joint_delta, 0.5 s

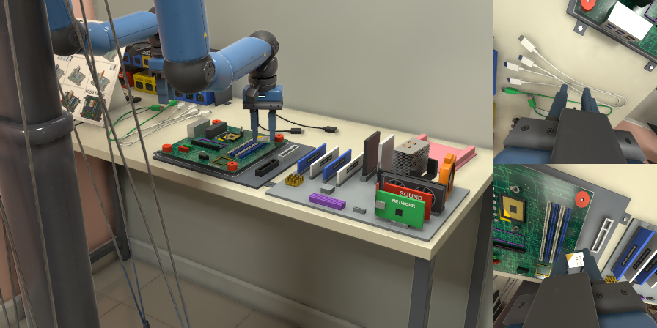R joints -8 -1 92 0 -91 -20, 428 -170 893, 0 -1 -100, 46 -89 1, 32. L joints -2 7 86 0 -93 -74, 482 200 909, 0 0 -100, -97 -24 0, 29. Torso joints 845. Base. Camera -798 -1001 1489, 74 53 -42, 58 -82 -3

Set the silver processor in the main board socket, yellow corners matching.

R356598378503527161490 B500500500
